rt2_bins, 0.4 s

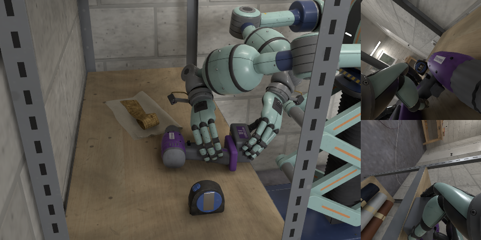R 498 236 34, 67 -9 -73, 13 99 1, 95, tips 15 -8 124, 22 103 125, 5 101 126, -11 102 122. L 605 273 31, -25 44 -86, -30 -88 -36, 37, tips 15 -17 124, 22 -68 125, 4 -72 125, -12 -76 122. Camera 803 1014 534, -15 -87 -47, -99 16 0

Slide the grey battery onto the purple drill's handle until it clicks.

0 128 130 127 128 128 128 43 128 128 128 128 129 127 128 128 128 128 128 128 128 128 128 128 128 128 196 128 128 128 128 128 128 128 128 128 128 128 128
